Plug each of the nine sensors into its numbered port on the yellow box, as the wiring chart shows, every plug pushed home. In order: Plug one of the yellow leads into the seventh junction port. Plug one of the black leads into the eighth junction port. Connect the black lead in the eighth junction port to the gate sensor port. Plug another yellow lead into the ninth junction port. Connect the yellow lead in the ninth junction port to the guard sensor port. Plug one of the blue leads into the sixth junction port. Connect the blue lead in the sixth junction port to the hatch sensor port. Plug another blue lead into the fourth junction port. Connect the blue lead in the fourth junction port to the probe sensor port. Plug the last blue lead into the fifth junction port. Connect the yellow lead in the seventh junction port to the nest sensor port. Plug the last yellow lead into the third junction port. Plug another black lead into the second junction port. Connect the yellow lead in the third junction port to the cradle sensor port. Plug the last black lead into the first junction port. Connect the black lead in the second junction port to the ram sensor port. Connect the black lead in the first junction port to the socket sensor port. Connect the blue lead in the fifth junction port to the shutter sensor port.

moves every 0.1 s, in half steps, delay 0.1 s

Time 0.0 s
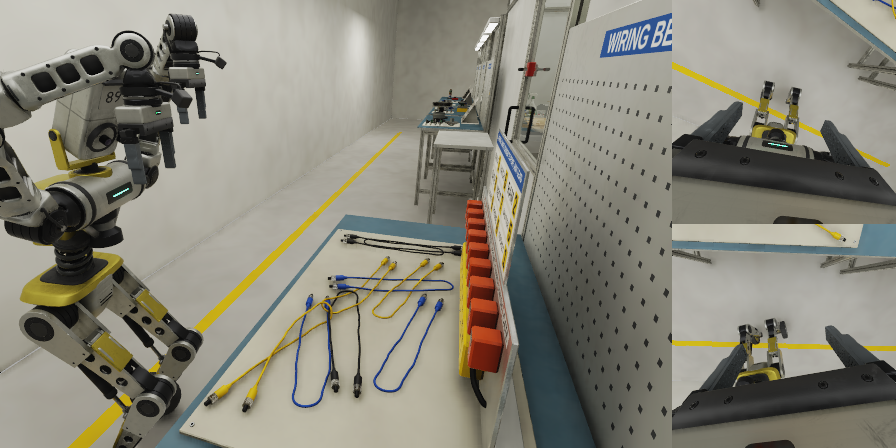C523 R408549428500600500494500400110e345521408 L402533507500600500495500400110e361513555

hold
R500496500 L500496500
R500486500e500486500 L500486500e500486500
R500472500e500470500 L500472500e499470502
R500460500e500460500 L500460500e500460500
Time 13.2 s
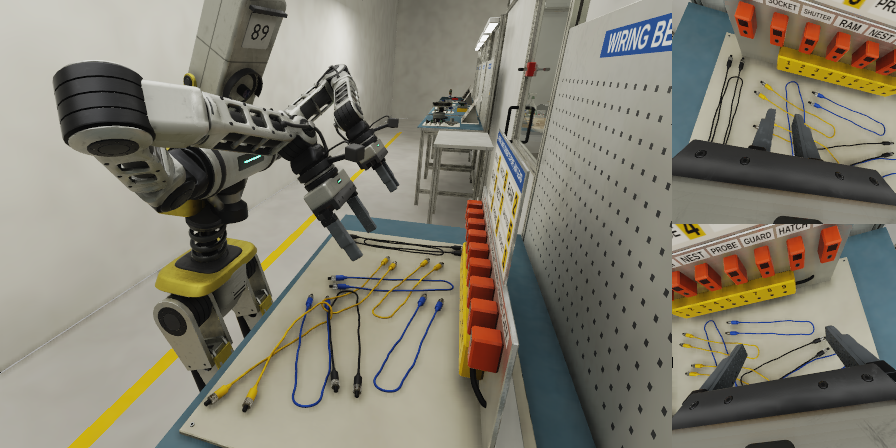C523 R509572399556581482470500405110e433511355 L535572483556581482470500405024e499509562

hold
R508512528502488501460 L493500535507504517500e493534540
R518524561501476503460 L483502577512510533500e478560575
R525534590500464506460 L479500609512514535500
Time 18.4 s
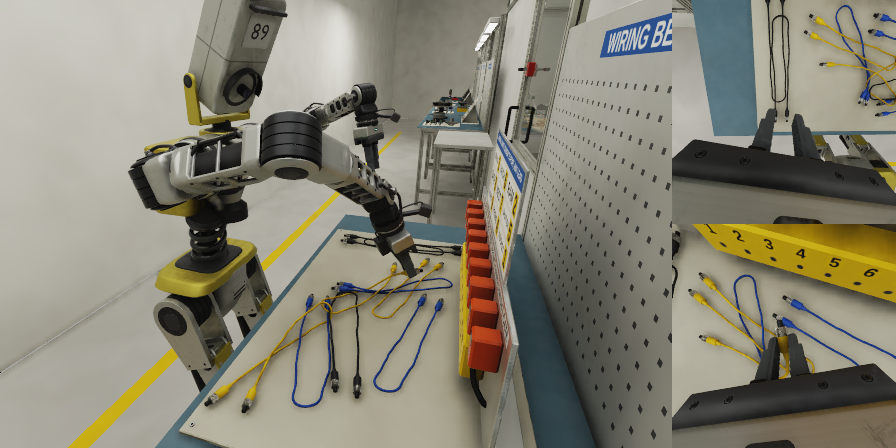C523 R541612437542590507516500401014e479526385 L526571529517598490450500414024e479542591

R514508374500560500500e476520450
R519516390500552500500
R523524415498538499500
R531530449498522499500e506538494
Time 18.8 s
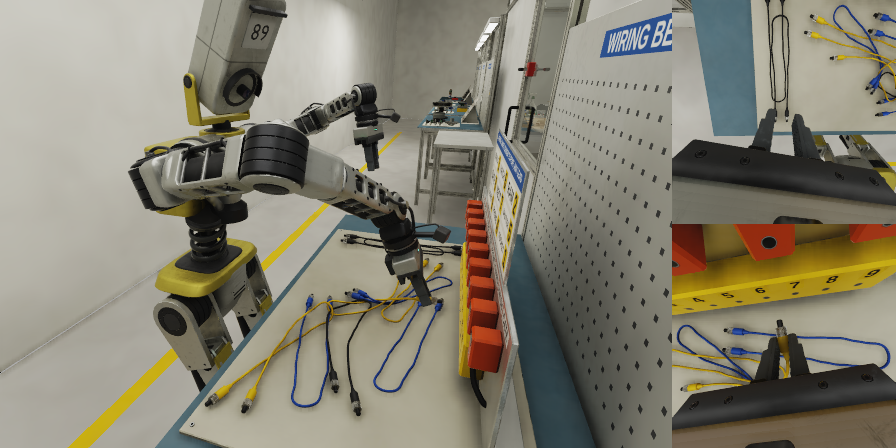C523 R545614412542590490475501403014e475529376 L526571529517598490450500414024e479542591

R534532473e513548500
R523522488e508532501
hold
hold
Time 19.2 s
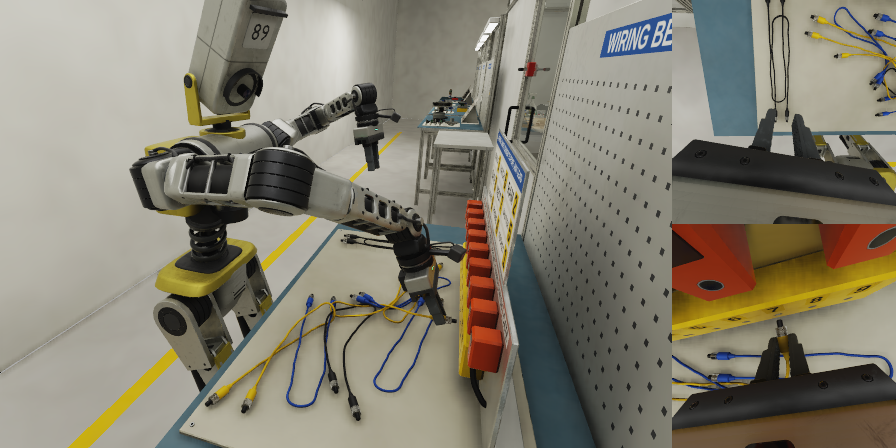C523 R550619407541590487469500405014e476537375 L526571529517598490450500414024e479542591

hold
hold
hold
R507500498
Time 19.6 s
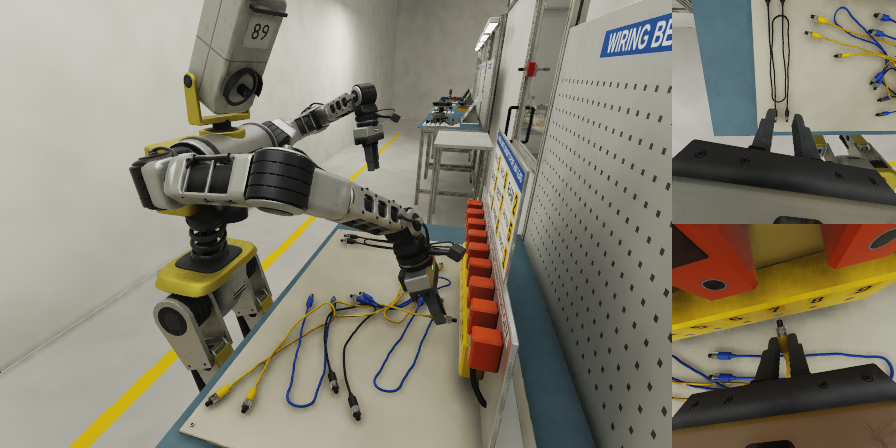C523 R550619407541590487469500405014e476537375 L526571529517598490450500414024e479542591

R515500494499500502500
R519500494
R519500494
R523498495
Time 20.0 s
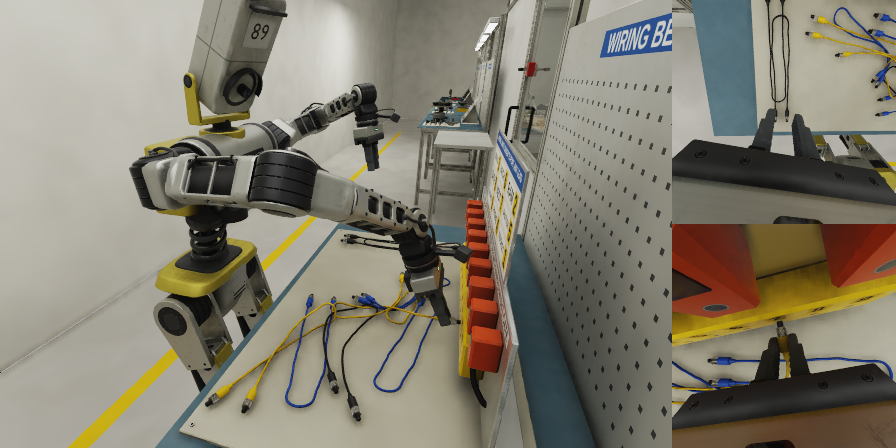C523 R552620406540591486469499405014e477538376 L526571529517598490450500414024e479542591

R525498494
R523498493
hold
hold
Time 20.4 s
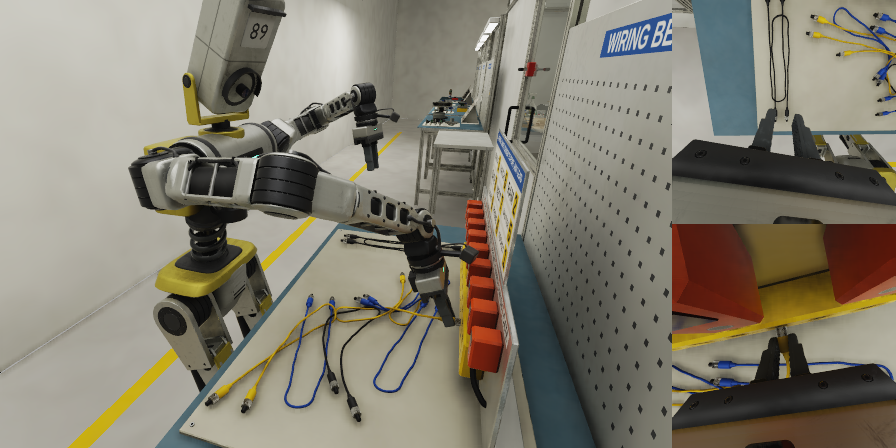C523 R554620405539591487469499405014e478539377 L525571529517598490450500414024e479542591

hold
hold
hold
hold
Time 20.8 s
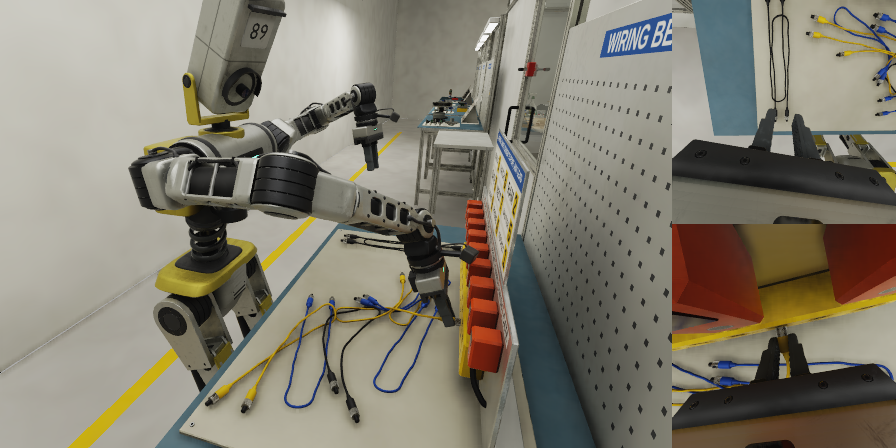C523 R554620405539591487469499405014e478539377 L525571529517598490450500414024e479542591

R518498495
hold
hold
hold
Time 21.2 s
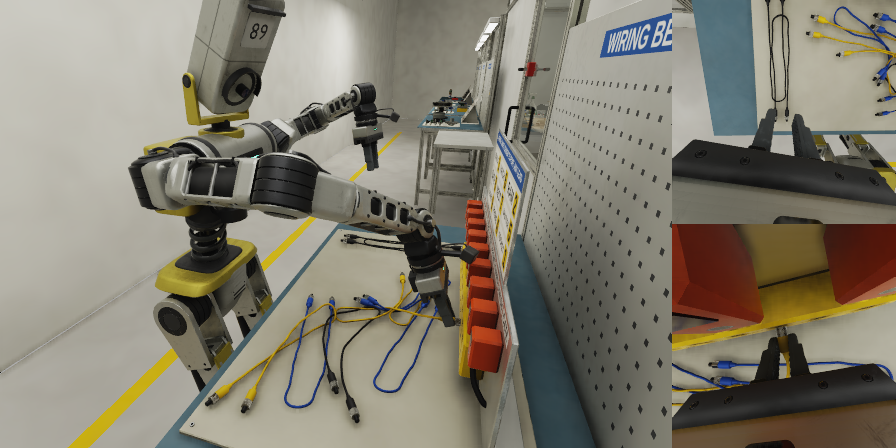C523 R554620405539591487469499405014e478539377 L525571529517598490450500414024e479542591

hold
hold
hold
R509498499
R499498502
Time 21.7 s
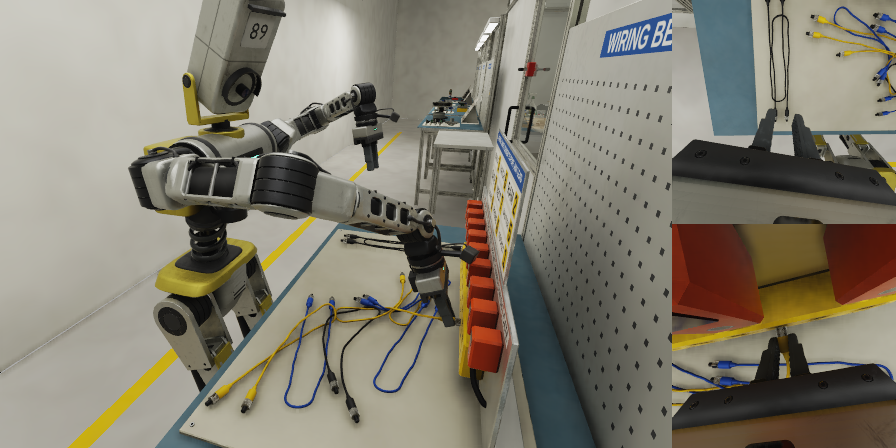C523 R554620405539591487469499405014e478539377 L526571529517598490450500414024e479542591

R497498503
R497498503501500498515
R499498504501500498510
hold
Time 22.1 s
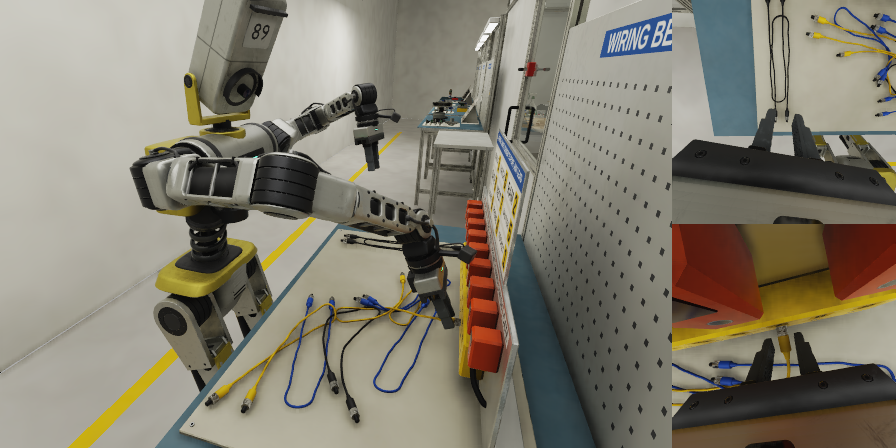C523 R554619406541590487469500405024e477539376 L526571529517598490450500414024e479542591

hold
R498496499
R487476500
R473456498500506500500e483464486
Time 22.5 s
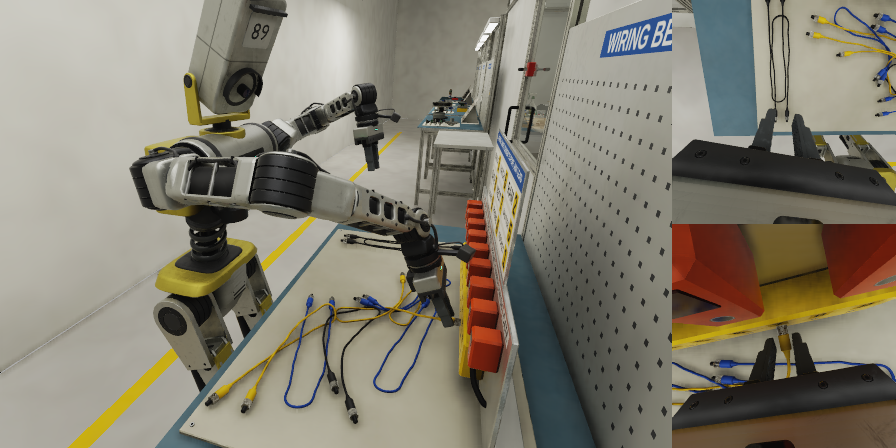C523 R553619406541590487469500405024e477539376 L526571529517598490450500414024e479542591

R442462479500526500500e472456476
R408480459501544503500e458462461
R391494448501556503500e455472458
R386498444500560500500e452484455
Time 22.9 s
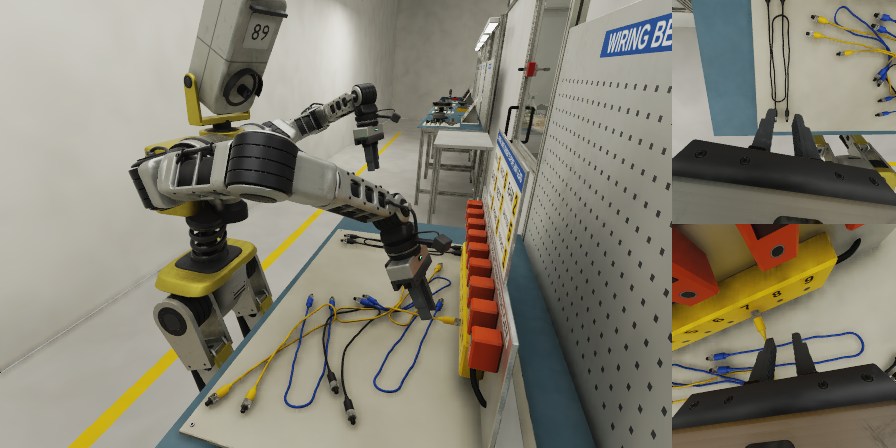C523 R539612400537591479448501414024e471531370 L526571529517598490450500414024e479542591

R381500444500560500500e446506447
R381502444499560502500
R381504444501562503500
R385502446499560502500e437514454
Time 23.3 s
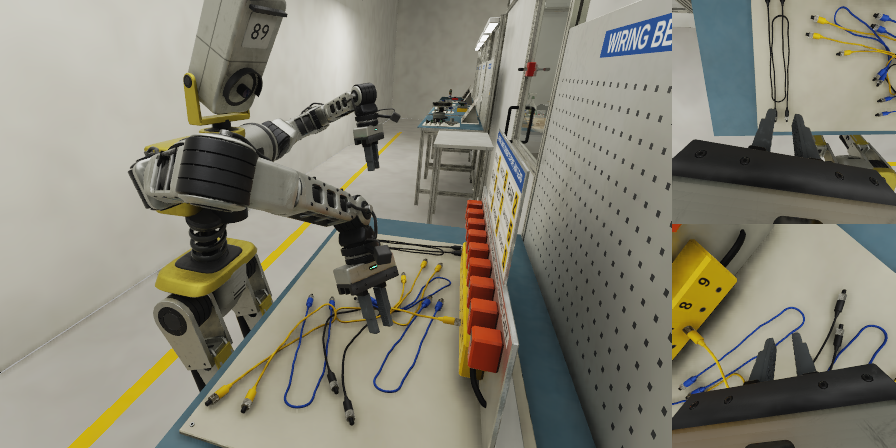C523 R514612388524591465417501445024e460530360 L526571529517598490450500414024e479542591

R401502455499550502500e442522460
R425502467499538502500e453518470
R458502482499522502500e474514483
R485502493e493506496
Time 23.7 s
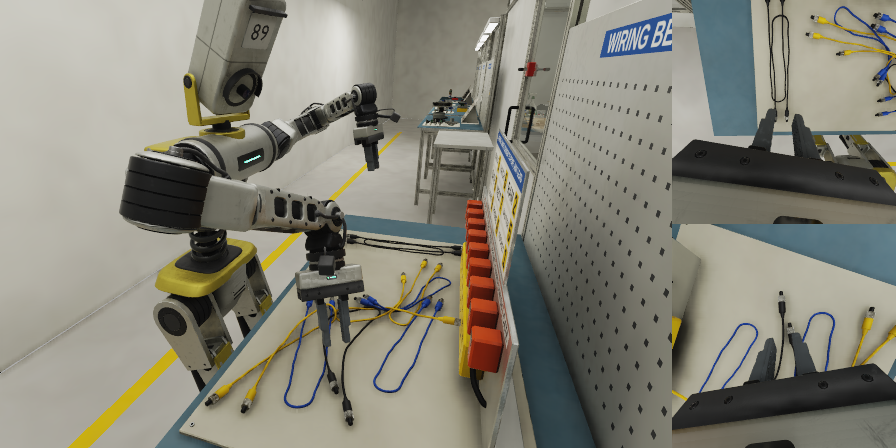C523 R494612379511591459403501476024e446534350 L526571529517598490450500414024e479542591

R498500499500502500500
R500500500
hold
hold
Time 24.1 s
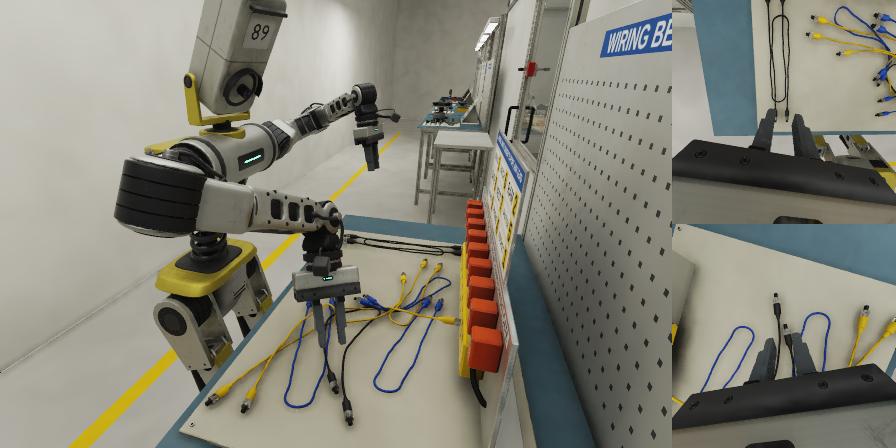C523 R494612379511591459403501477024e446534350 L526571529517598490450500414024e479542591

hold
hold
hold
hold
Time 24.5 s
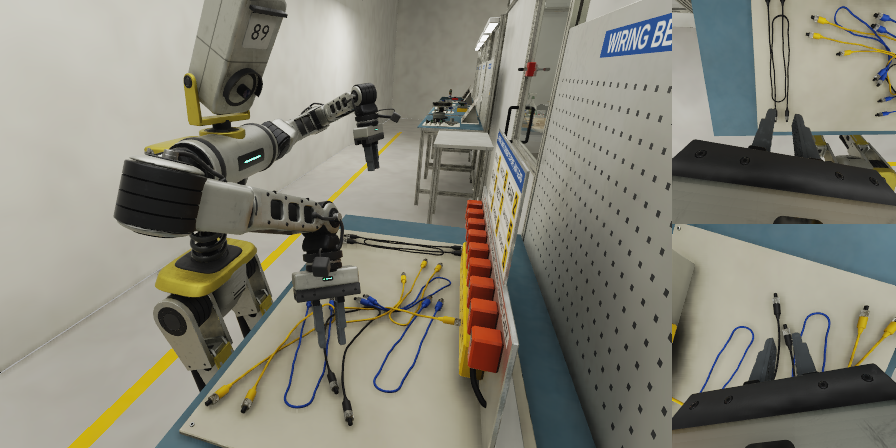C523 R494612379510591459403501477024e446534350 L526571529517598490450500414024e479542591

hold
hold
hold
hold
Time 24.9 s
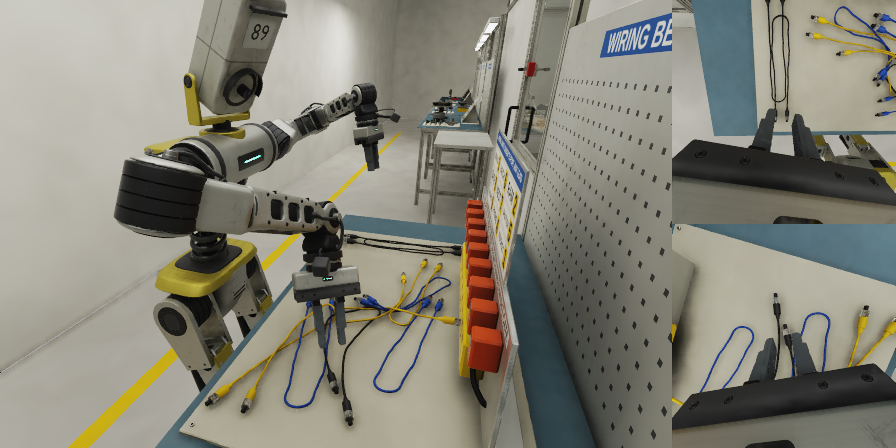C523 R494612379510591459403501477024e446534350 L526571529517598490450500414024e479542591

hold
hold
hold
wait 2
R493518527499498502500
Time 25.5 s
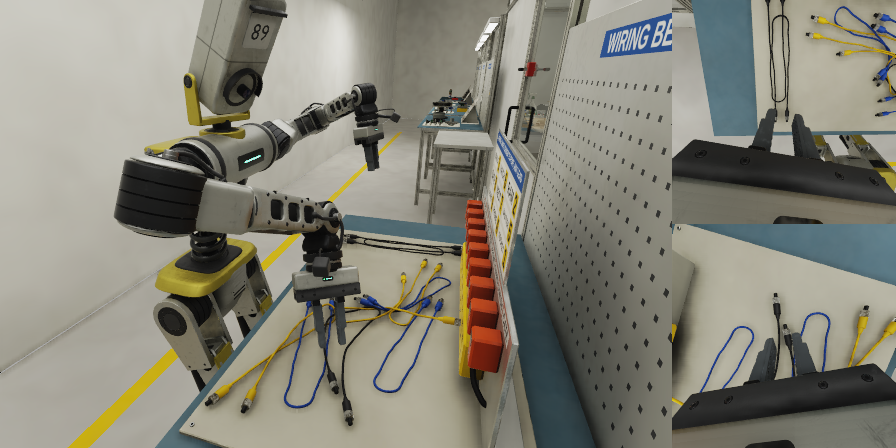C523 R494612379510591459403501477024e446534350 L526571529517598490450500414024e479542591

R485540552499496502500
R486566550500496500500e544548514
R491580535501496498500e537564514
R496570518e521558507
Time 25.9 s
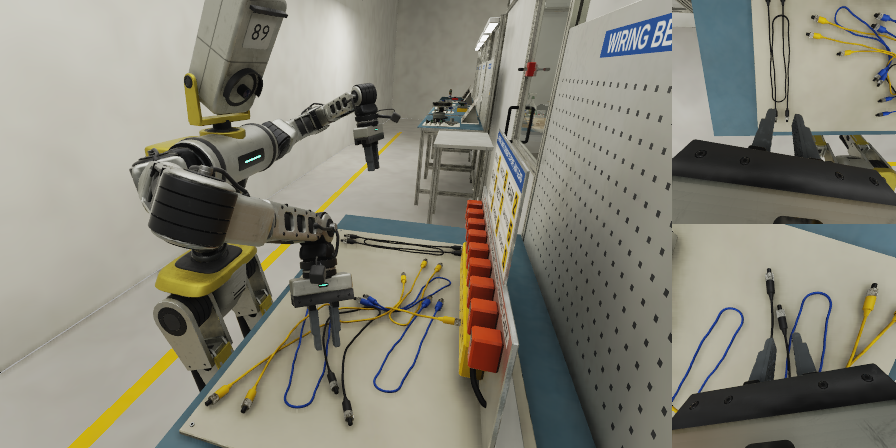C523 R491625389511591459403500474024e455543354 L526571529517598490450500414024e479542591

R499548504e504548499
R504528489e489530494
R506514475
R509506467
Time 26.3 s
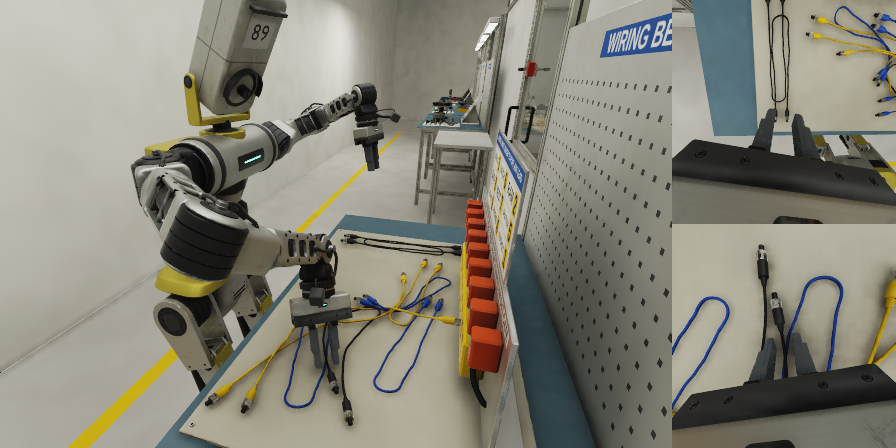C523 R492632388511591459404500474024e455549354 L526571529517598490450500414024e479542591

R510502463
R509502467
R507504473
R503504484
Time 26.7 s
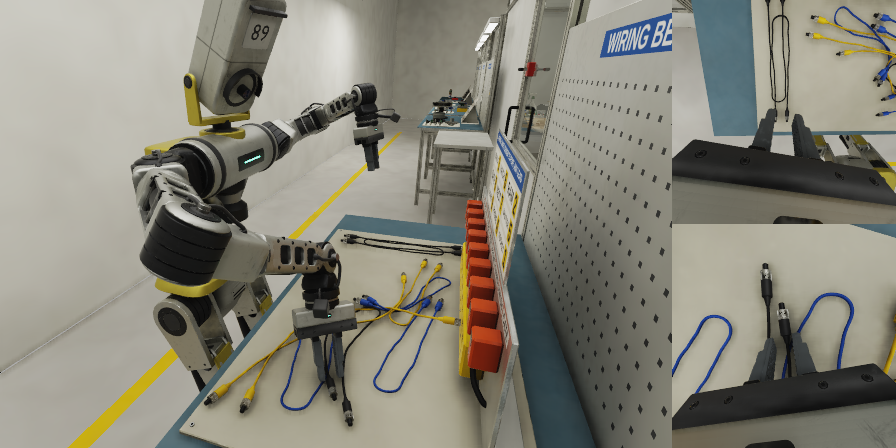C523 R493632381512591459404500474024e450549351 L526571529517598490450500414024e479542591

hold
R501504498
R501504498499500502476
hold
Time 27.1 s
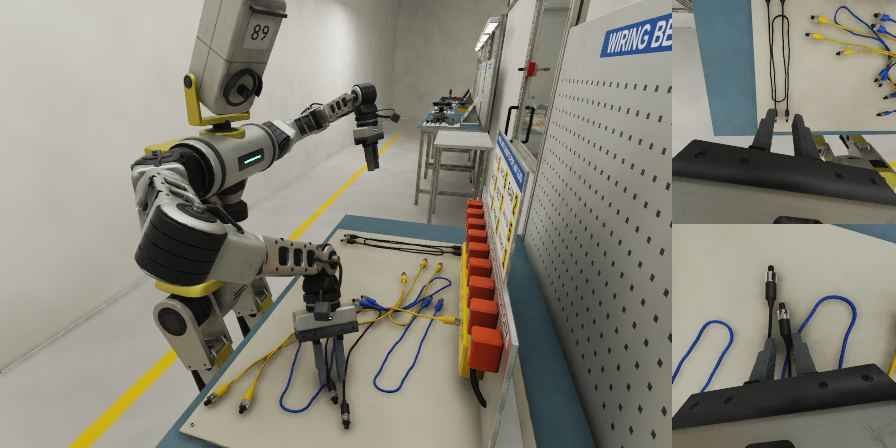C523 R494632379511591459404500474011e449549350 L526571529517598490450500414024e479542591

hold
hold
hold
hold
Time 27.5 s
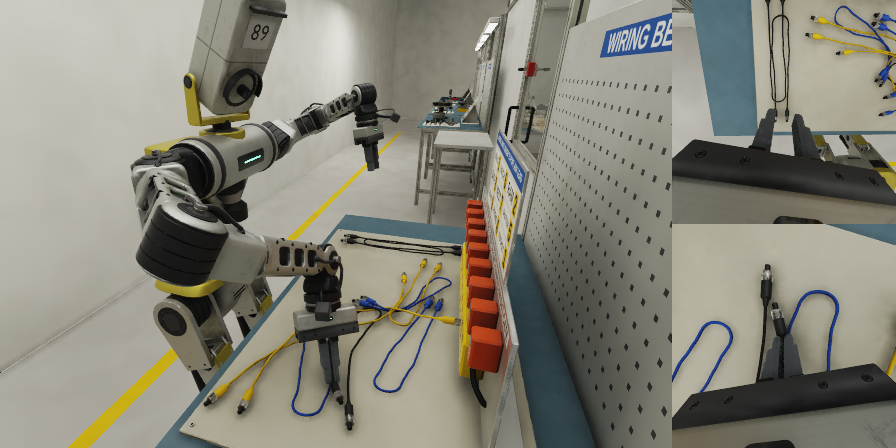C523 R494632379511591459404500474003e450549350 L526571529517598490450500414024e479542591

hold
hold
hold
hold
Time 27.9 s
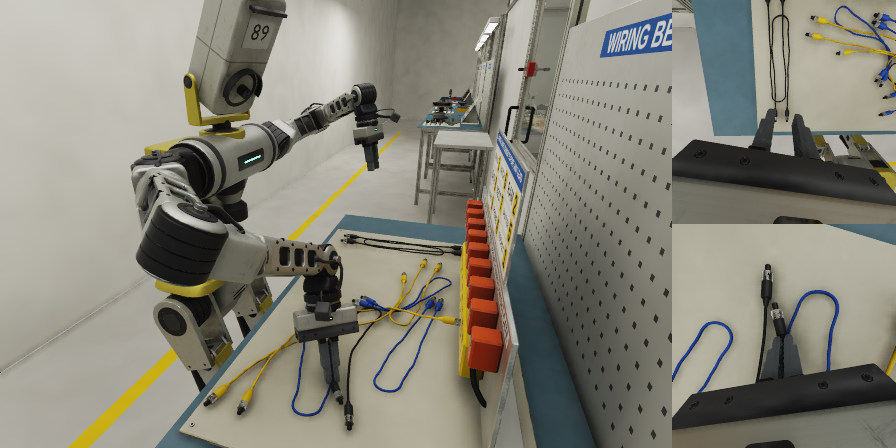C523 R494632379511591459404500474003e450549350 L526571529517598490450500414024e479542591

hold
hold
R500500500
hold
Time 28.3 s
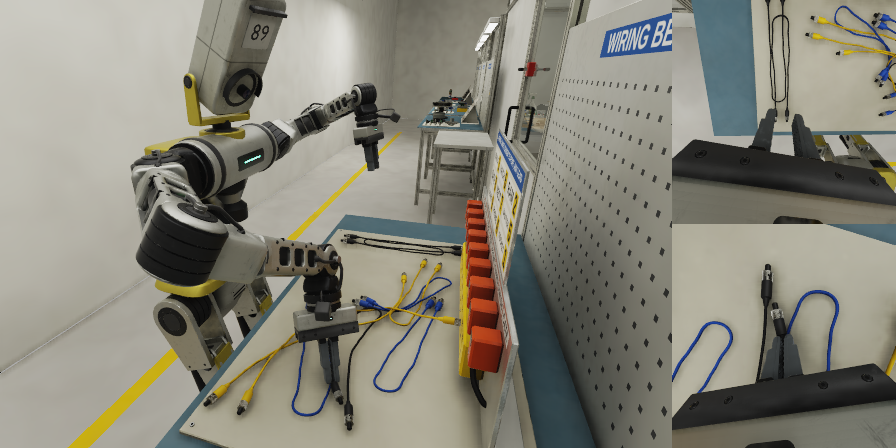C523 R494632379511591459404500474003e450549350 L526571529517598490450500414024e479542591

hold
hold
R500500500500500500521
hold
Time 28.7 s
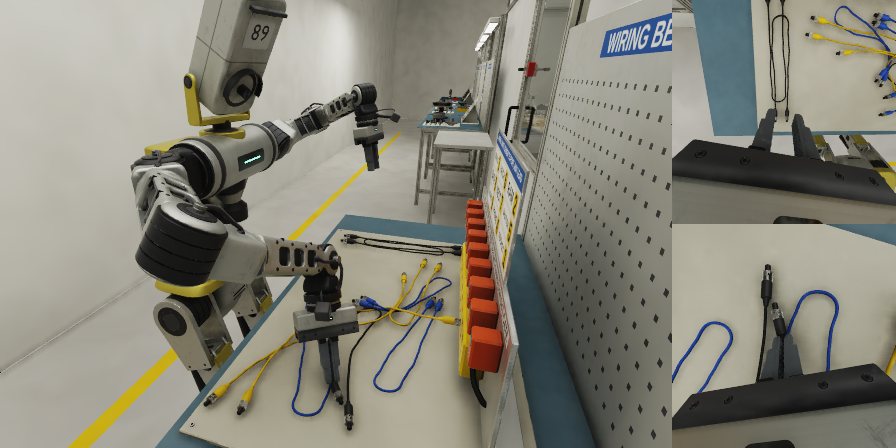C523 R494632379511591459404500474005e449549350 L526571529517598490450500414024e479542591

hold
hold
R500498500
R500482500
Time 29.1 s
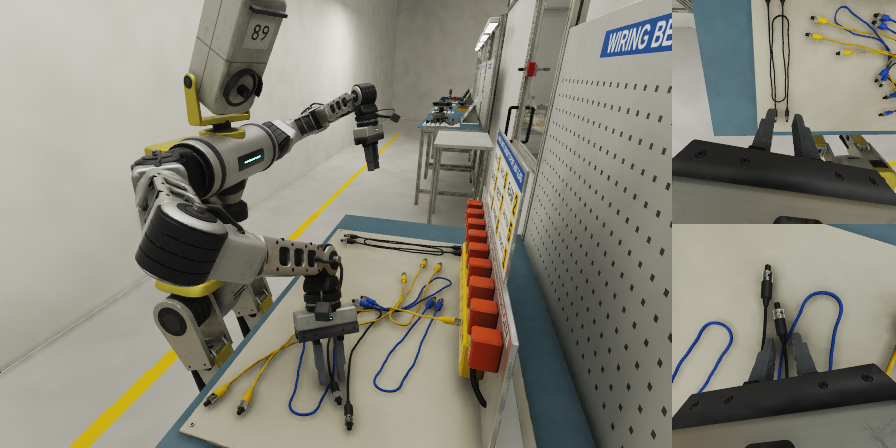C523 R494632379511591459404500474024e449549350 L526571529517598490450500414024e479542591

R501464498
R504450480
R508446463
R509454461
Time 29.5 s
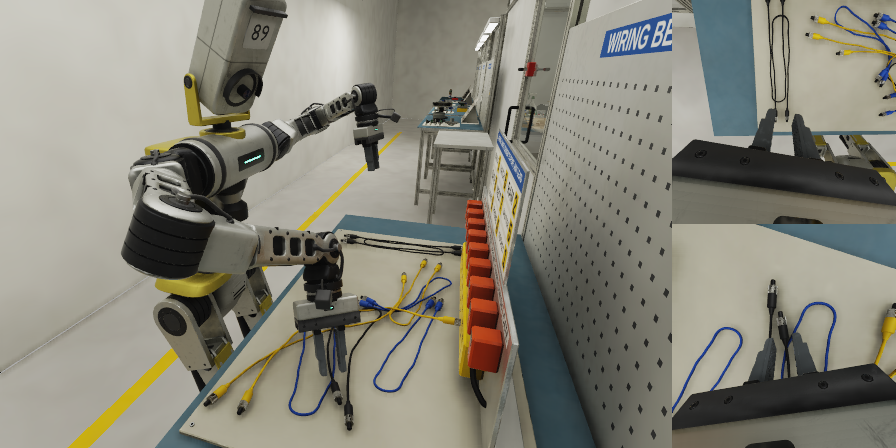C523 R495623375511591459404500474024e444545348 L526571529517598490450500414024e479542591

R509466467
R506482481
hold
hold
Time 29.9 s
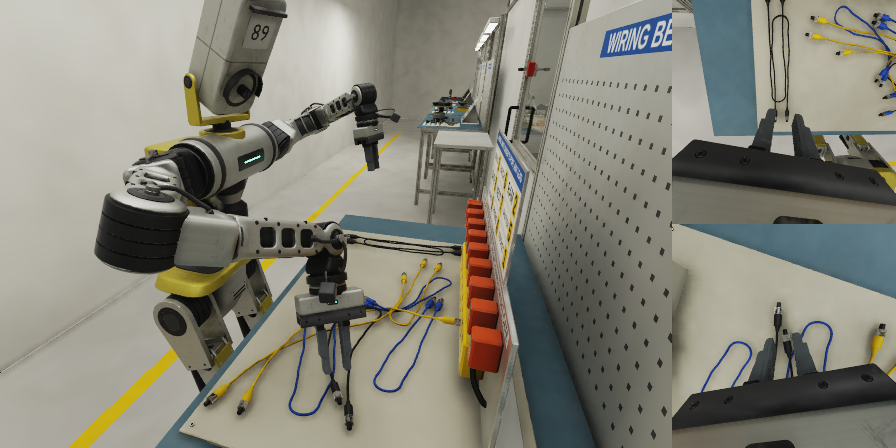C523 R496618371511591459404500474024e441543347 L526571529517598490450500414024e479542591

hold
R513510473500524500500e511498504
R525524449501544498500e521506507
R523548455500536500500e525518508
R512566475500520500500e523526507
